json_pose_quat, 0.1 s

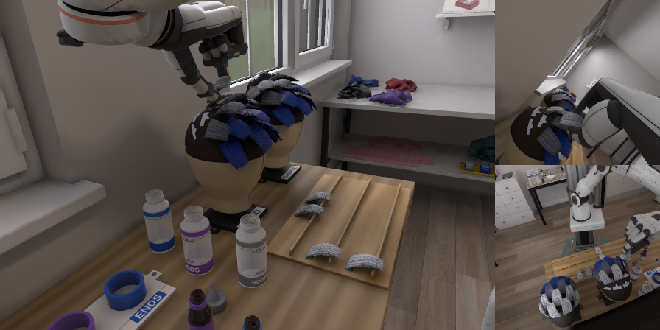R 650 197 344, 19 -56 -81, 32 -74 59, 17, tips 22 40 176, 21 94 178, 9 64 89, -15 60 80, -31 59 73. Base. Camera 160 605 449, 66 -64 -39, -71 -70 -4
{"arm": {"position": [0.650, 0.197, 0.344], "rotation": [0.307, 0.933, 0.187, 0.038], "gripper": 0.017, "thumb": [0.022, 0.040, 0.176], "index": [0.021, 0.094, 0.178], "middle": [0.009, 0.064, 0.089], "ring": [-0.015, 0.060, 0.080], "little": [-0.031, 0.059, 0.073]}, "base": [0.000, 0.000, 0.000]}

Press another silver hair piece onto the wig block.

{"arm": {"position": [0.682, 0.206, 0.322], "rotation": [0.307, 0.932, 0.189, 0.043], "gripper": 0.002, "thumb": [0.022, 0.053, 0.173], "index": [0.023, 0.080, 0.175], "ring": [-0.015, 0.061, 0.079], "little": [-0.030, 0.059, 0.073]}}
